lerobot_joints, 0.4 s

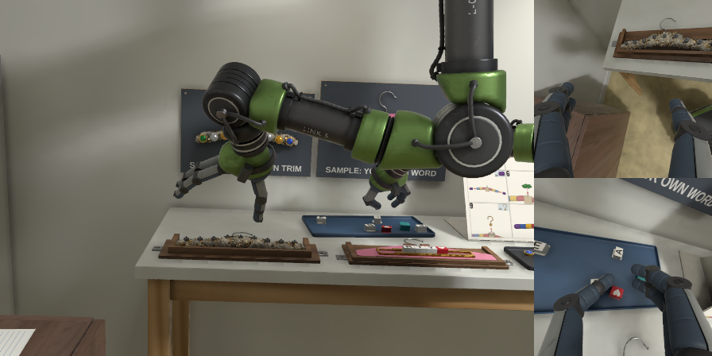R joints -16 -15 101 -8 -44 117, 485 -211 80, 46 -56 -69, -48 -81 33, 22, tips 0 -20 145, 12 20 147, -12 19 147. L joints 39 -14 118 36 -112 15, 415 339 169, 65 -2 -76, -45 -82 -36, 126, tips 0 75 145, 12 -74 147, -12 -74 147. Torso joints 773. Base. Camera -402 922 422, 75 -63 -20, -64 -77 4
{"right_j1.pos": -16.0, "right_j2.pos": -15.1, "right_j3.pos": 100.5, "right_j4.pos": -7.5, "right_j5.pos": -43.9, "right_j6.pos": 117.5, "right_grip.pos": 18, "right_thumb_x.pos": 0.0, "right_thumb_y.pos": -20.0, "right_thumb_z.pos": 145.4, "right_index_x.pos": 11.5, "right_index_y.pos": 19.6, "right_index_z.pos": 146.9, "right_middle_x.pos": -11.5, "right_middle_y.pos": 19.2, "right_middle_z.pos": 146.8, "left_j1.pos": 39.2, "left_j2.pos": -14.3, "left_j3.pos": 117.7, "left_j4.pos": 36.3, "left_j5.pos": -111.6, "left_j6.pos": 14.5, "left_grip.pos": 100, "left_thumb_x.pos": 0.0, "left_thumb_y.pos": 75.2, "left_thumb_z.pos": 145.4, "left_index_x.pos": 11.5, "left_index_y.pos": -74.1, "left_index_z.pos": 146.5, "left_middle_x.pos": -11.5, "left_middle_y.pos": -74.1, "left_middle_z.pos": 146.5, "t1.pos": 773.0, "forward.pos": 0.0, "left.pos": 0.0, "turn_left.pos": 0.0}

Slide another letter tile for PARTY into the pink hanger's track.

{"right_j1.pos": -4.7, "right_j2.pos": -9.1, "right_j3.pos": 88.4, "right_j4.pos": 4.6, "right_j5.pos": -31.4, "right_j6.pos": 99.9, "right_grip.pos": 18, "right_thumb_x.pos": 0.0, "right_thumb_y.pos": -20.3, "right_thumb_z.pos": 145.5, "right_index_x.pos": 11.5, "right_index_y.pos": 20.0, "right_index_z.pos": 147.0, "right_middle_x.pos": -11.5, "right_middle_y.pos": 19.2, "right_middle_z.pos": 146.8, "left_j1.pos": 39.3, "left_j2.pos": -14.3, "left_j3.pos": 117.7, "left_j4.pos": 36.3, "left_j5.pos": -111.6, "left_j6.pos": 14.5, "left_grip.pos": 100, "left_thumb_x.pos": 0.0, "left_thumb_y.pos": 75.2, "left_thumb_z.pos": 145.4, "left_index_x.pos": 11.5, "left_index_y.pos": -74.1, "left_index_z.pos": 146.5, "left_middle_x.pos": -11.5, "left_middle_y.pos": -74.1, "left_middle_z.pos": 146.5, "t1.pos": 773.1, "forward.pos": 0.1, "left.pos": 0.0, "turn_left.pos": 0.0}
